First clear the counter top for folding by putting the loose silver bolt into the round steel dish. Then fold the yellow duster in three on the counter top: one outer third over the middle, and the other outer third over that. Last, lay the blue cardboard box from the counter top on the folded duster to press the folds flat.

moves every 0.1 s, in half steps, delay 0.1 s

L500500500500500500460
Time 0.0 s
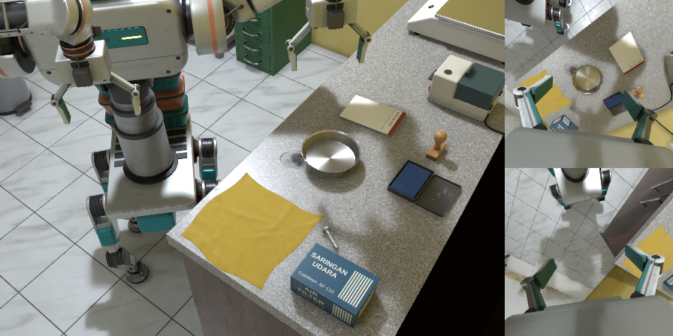C548 R407689463500600500599500513144e323632466 L534680491500600500599500513144e547646569

L512514499498508494460
L531536499496520487460
L546558500493532483500
L552572500489538482460
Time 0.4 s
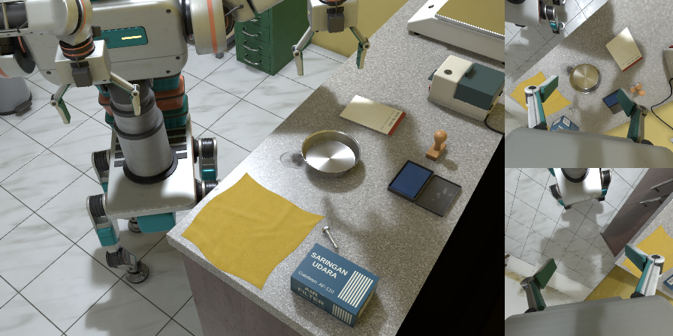C548 R407689463500600500599500513144e323632466 L537684491504600498600496506114e548647570

L549574498485538485460
L538566493485534490460
L526556488484528494460
L514548484483522499474
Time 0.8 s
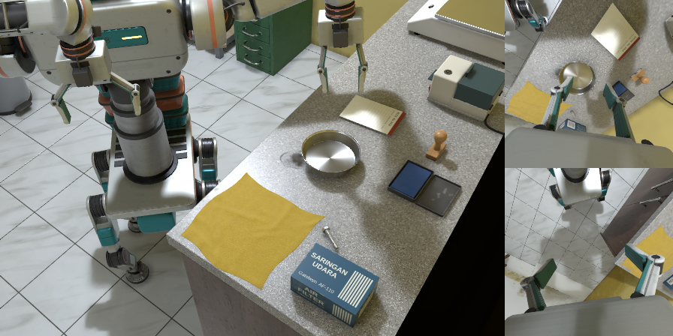C548 R407689463500600500599500513144e323632466 L545696490510599488598488485064e552662575

L506542476478520504500
L498538463474518510500
L490534443467516516500
L481522412458514522500
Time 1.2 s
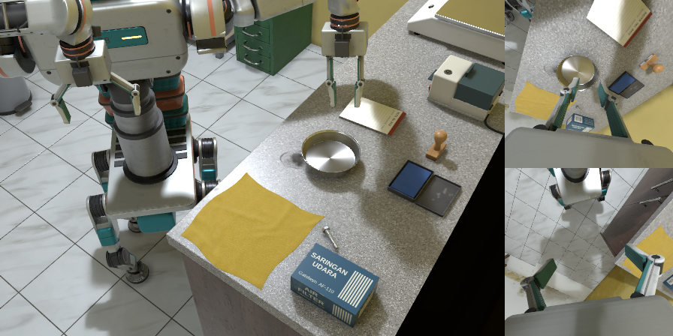C548 R407689463500600500599500513144e323632466 L546703485505596473596488475045e553670580

L475508384456510529500
L471492363460504534500
L472482350469496536500
L472480344483490534500
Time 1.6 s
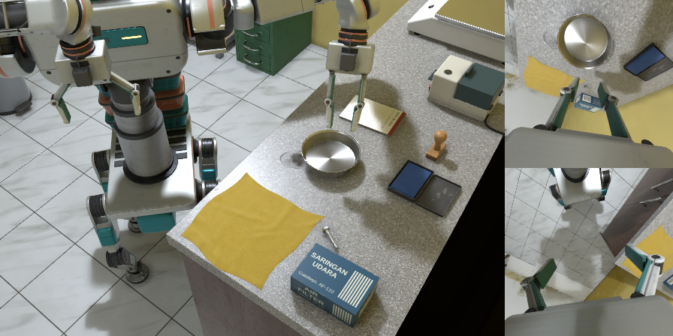C548 R407689463500600500599500513144e323632466 L542704466487587452596498472045e554676578

L474488341496486530500
L472506344512482526500e497562305
L472530350526476520500e476544297
L469558361541470511500
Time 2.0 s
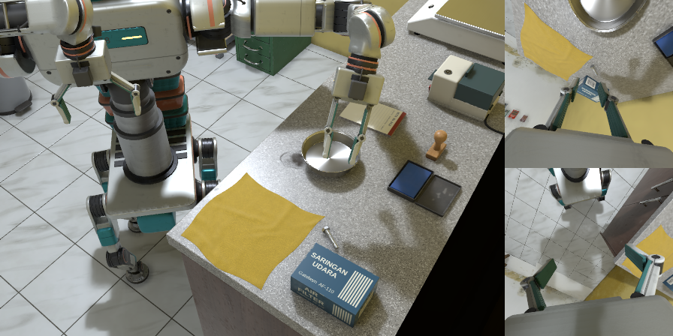C548 R407689463500600500599500513144e323632466 L538704439476583450597515479045e557687551

L467584378552466502500
L470614402563460488500
L477624427569458478500
L488614458560460470500
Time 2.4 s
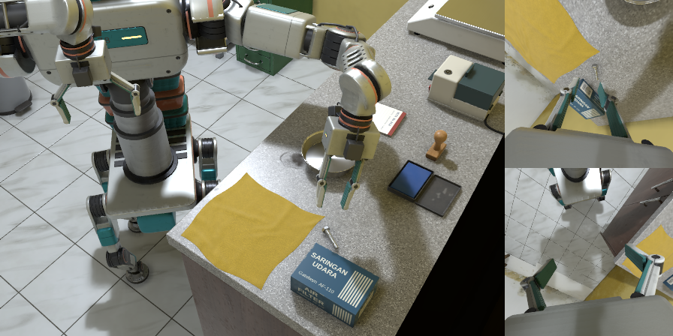C548 R407689463500600500599500513144e323632466 L533719419483595475598519505045e547689517

L499586482548468472500
L503550497527480480500
hold
hold
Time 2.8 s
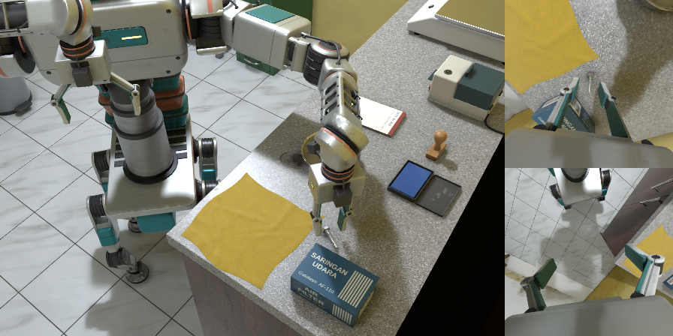C548 R407689463500600500599500513144e323632466 L532732415499600499597501524045e535686498

L500502500
hold
hold
L501504502500492500500
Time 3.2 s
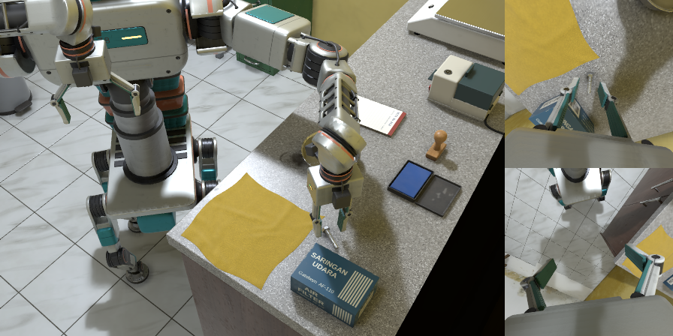C548 R407689463500600500599500513144e323632466 L532733415500600500597500524045e534686497

L501508502500480500500
L501512502500478500500
L501514502500484500500
L501514502
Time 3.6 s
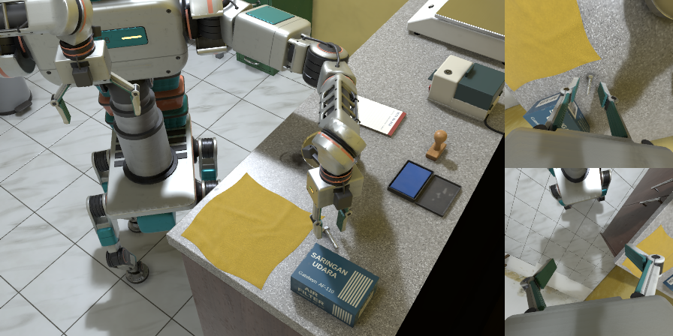C548 R407689463500600500599500513144e323632466 L532734415500600500594500533045e535687498

L500514500
L500514500
L500514500
L500514500
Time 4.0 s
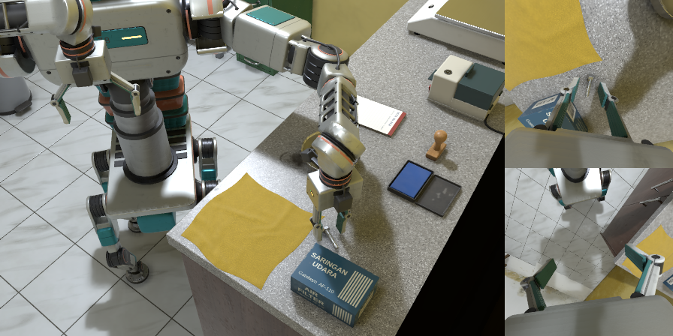C548 R407689463500600500599500513144e323632466 L532737415500600500594500535045e535688498

L500514500
L500514500
L500514500
L500516500
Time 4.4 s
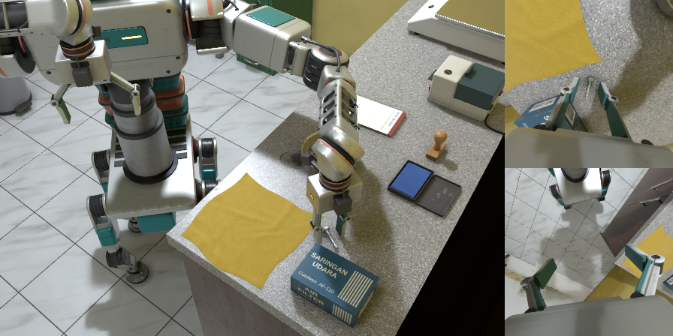C548 R407689463500600500599500513144e323632466 L532739415500600500594500535045e535690498

L500516500
L500514500
L500500500
hold
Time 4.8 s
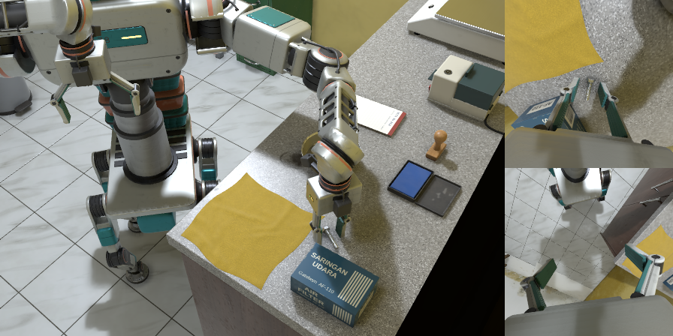C548 R407689463500600500599500513144e323632466 L532740415500600500594500535045e535691499

hold
hold
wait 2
L500500500500500500490
L500500500500500500460
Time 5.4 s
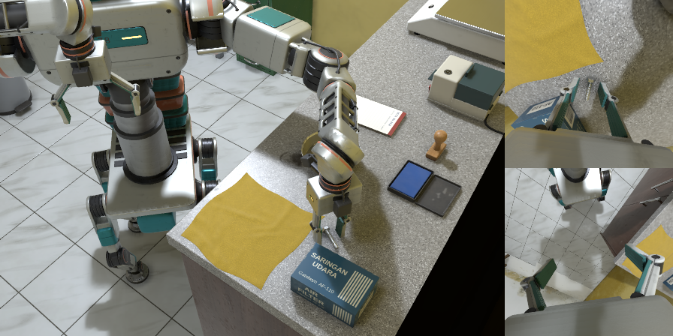C548 R407689463500600500599500513144e323632466 L532740415500600500594500535045e535691498

L500500500500500500490
L500500500500500500461
hold
hold
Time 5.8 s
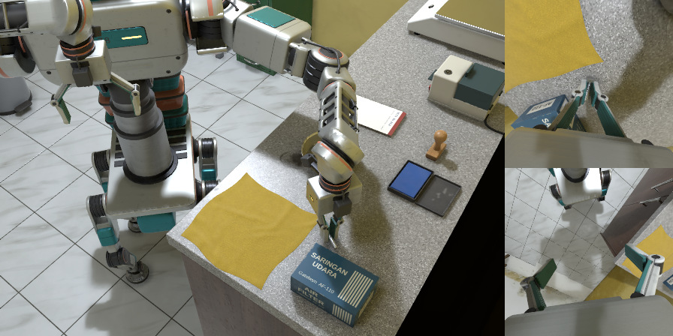C548 R407689463500600500599500513144e323632466 L532740415500600500594500535009e535691499

hold
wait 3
L501476502
L502452508502502499500
L502426522
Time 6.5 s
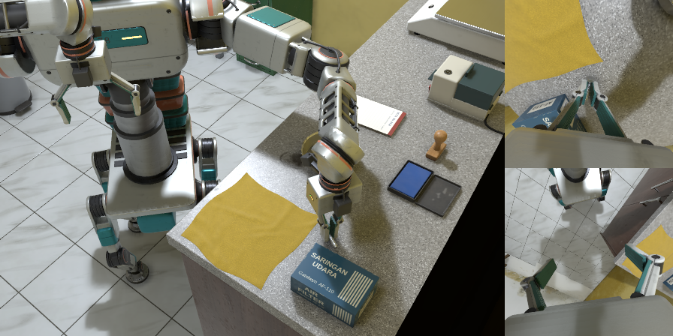C548 R407689463500600500599500513144e323632466 L532739416500600500594500535008e535690498

L503414541501506502500
L505416561501524502500
L509426576501546502500
L509442589502566501500
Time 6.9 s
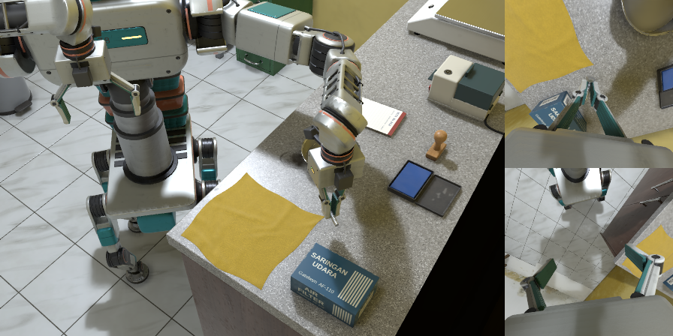C548 R407689463500600500599500513144e323632466 L533725423500600500596500527008e539683503

L509456597502574501500
L509470604502578501500
L510482607502580501500
L510494609502580501500
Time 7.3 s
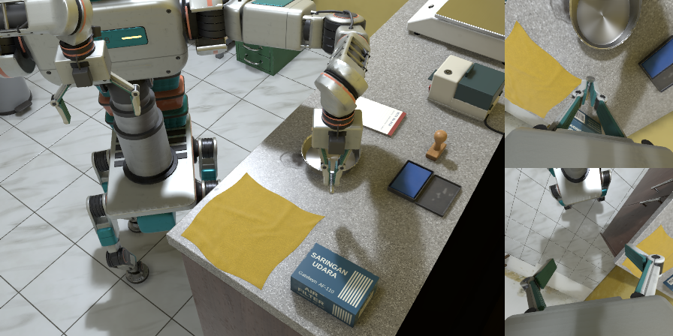C548 R407689463500600500599500513144e323632466 L534717440500600500599500484008e547678517

L508506610502580501500
L510518607502580501500
L509532606502580501500
L509548597501574502500
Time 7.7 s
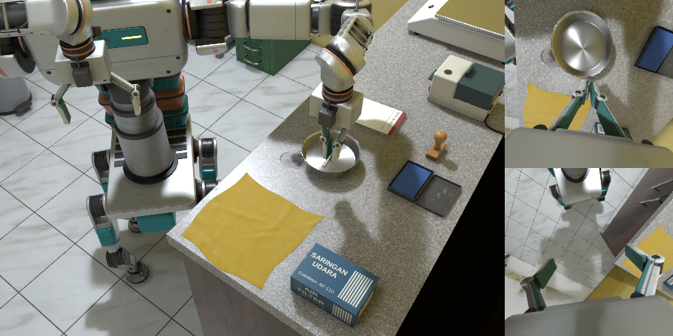C548 R407689463500600500599500513144e323632466 L536718458500600500580500441008e554678534

L508560587501562502500
L505568567501542502500
L503568547
L501560527502506499500
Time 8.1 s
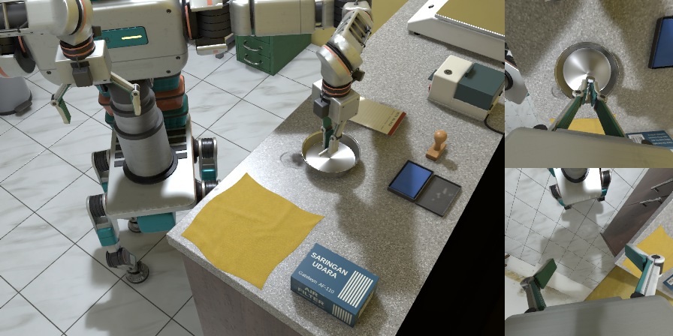C548 R407689463500600500599500513144e323632466 L538728472500600500556500417008e557683551

L501546512
L501528504
hold
hold
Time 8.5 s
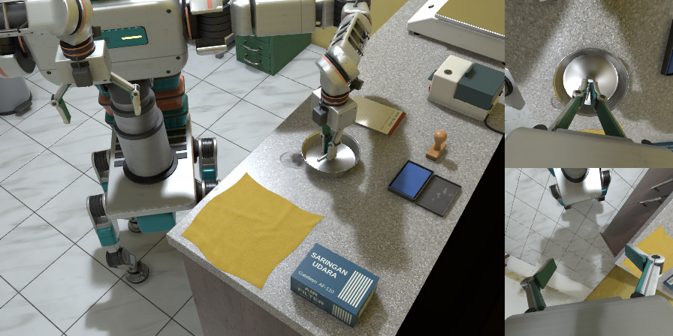C548 R407689463500600500599500513144e323632466 L538736475500600501555501416008e557684555

L500500500
hold
hold
L500500500500500500520
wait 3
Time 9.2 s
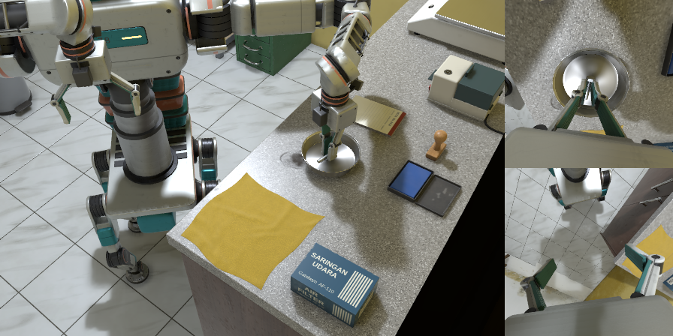C548 R407689463500600500599500513144e323632466 L538736475500600501555501417020e557684555

hold
hold
L496486499
L489460497500502500500
L471438494498516501500
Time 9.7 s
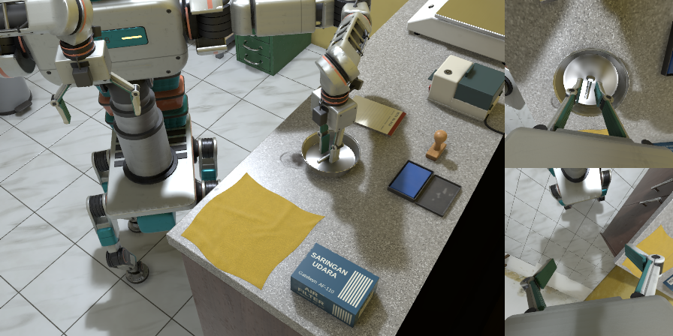C548 R407689463500600500599500513144e323632466 L537735475500600501555501416028e557684555

L444426487498542501500
L418432482498564501500
L398444477498576501500
L387462476498580501500
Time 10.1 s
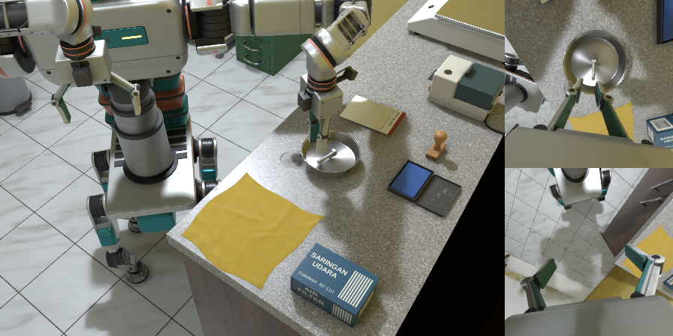C548 R407689463500600500599500513144e323632466 L527723472500600499532499405028e557682550

L383478475498580501500e485474425
L381494476498580501500
L382508473497580503500
L385526475497580503500
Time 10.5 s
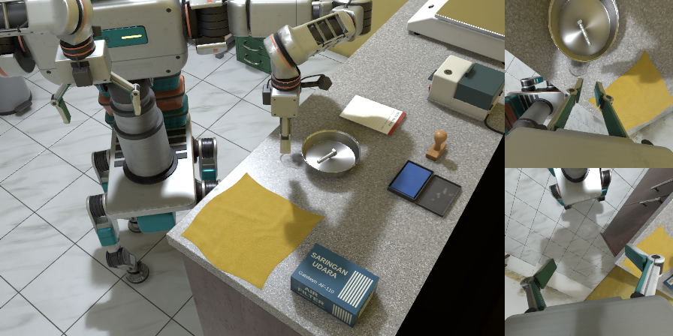C548 R407689463500600500599500513144e323631466 L507720468500600498484498401028e554678537

L391544475497580503500
L409558480498568501500
L436566487498548501500
L465556493498526501500
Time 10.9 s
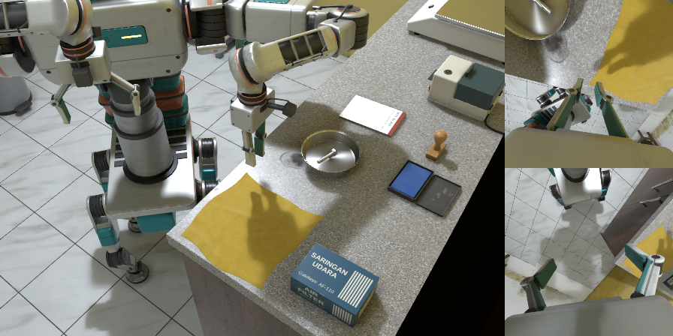C548 R407689463500600500599500513144e323631466 L489727464499600498443497418028e550679524

L485534498
L496514499
hold
hold
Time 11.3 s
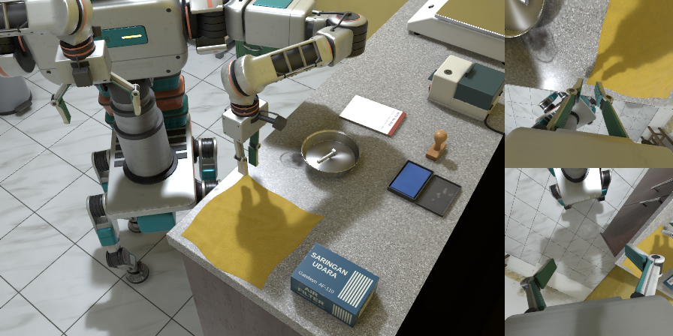C548 R407689463500600500599500513144e323631466 L486733464498600497437497422028e549681521

hold
hold
L504522493
L509542487501502502500
L509550487
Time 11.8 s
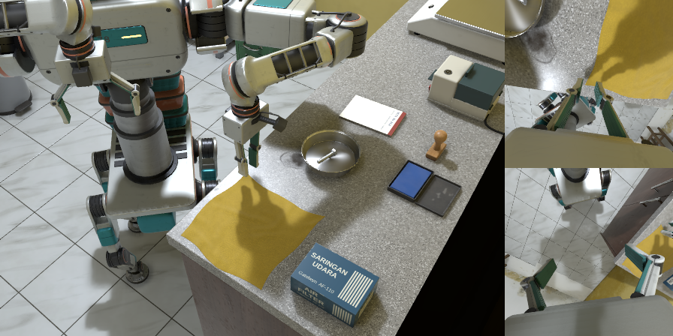C548 R407689463500600500599500513144e323631466 L487735463498600497437497422028e549682521

L506538492
L501522498
hold
hold
